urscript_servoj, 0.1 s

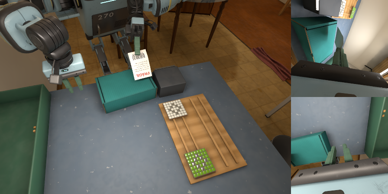R joints 143 48 -100 80 -78 97 39, 587 -345 957, 0 0 -100, -13 -99 0, 22. L joints 136 15 -96 116 37 -72 7, 543 -74 977, 79 -39 -48, 48 -9 87, 0. Torso joints 312. Base. Camera 1023 -318 1404, -51 31 -81, 49 87 2
servoj([2.4962, 0.8334, -1.7537, 1.3930, -1.3593, 1.6862, 0.6789]) # right
rq_move(203) # right
servoj([2.3682, 0.2685, -1.6809, 2.0327, 0.6434, -1.2565, 0.1222]) # left
rq_move(255) # left
set_torso([0.312])
set_base([0.000, 0.000, 0.0000])

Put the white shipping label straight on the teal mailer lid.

servoj([2.3682, 0.1095, -1.6715, 1.9308, 0.6533, -1.3256, 0.1684]) # left
set_base([0.000, 0.000, 0.0001])
